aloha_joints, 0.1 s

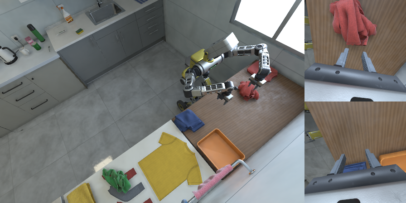R joints 122 46 -95 97 -65 105 -37, 420 -211 202, 0 0 -100, 100 0 0, 59. L joints 117 26 -99 82 113 -97 -34, 473 112 170, 0 0 -100, 100 0 0, 41. Torso joints 241. Base. Camera 706 -923 1345, -49 18 -86, 55 82 -14
[2.040, 0.458, -1.720, 1.435, 1.980, -1.693, -0.598, 0.37, 2.121, 0.799, -1.658, 1.687, -1.143, 1.827, -0.638, 0.54, 0.241, 0.000, 0.000, 0.000]

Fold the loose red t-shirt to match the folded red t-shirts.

[2.001, 0.450, -1.732, 1.387, 1.945, -1.673, -0.642, 0.37, 2.121, 0.799, -1.658, 1.687, -1.143, 1.827, -0.638, 0.54, 0.241, 0.000, 0.000, 0.000]
